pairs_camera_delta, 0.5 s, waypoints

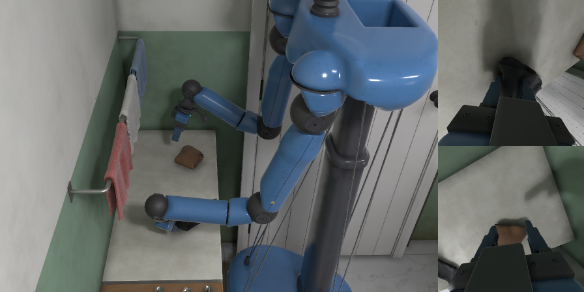R -165 -52 1882, -28 71 64, 22 -60 77, 60. L -147 263 1620, 19 35 92, 33 -90 28, 40. Base. Camera 2014, 2 -79 -62

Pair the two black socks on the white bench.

R: position x=-1 y=+0 z=+1 rotation rx=-0.1 ry=+0.1 rz=-0.1 | L: position x=+1 y=+2 z=+8 rotation rx=+0.9 ry=+0.3 rz=-0.3 grip=-8 | base forward=+0 left=+0 turn_left=+0.0
